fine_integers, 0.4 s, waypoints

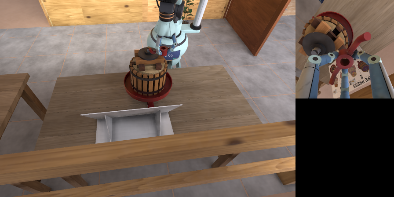R 404 -149 355, 1 0 -100, 95 31 1, 35, tips 0 -26 147, 23 14 146, -20 12 146. Base. Camera 1084 -305 809, -64 8 -76, 11 99 2
40433,-14913,35548,18430,25344,50,3550,0,-2631,14676,2331,1390,14618,-2031,1240,14583,0,0,0

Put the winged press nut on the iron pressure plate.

34373,-20517,38434,14704,27691,-77,2099,0,-819,13879,532,-210,13619,-342,67,13687,-2,-24,0
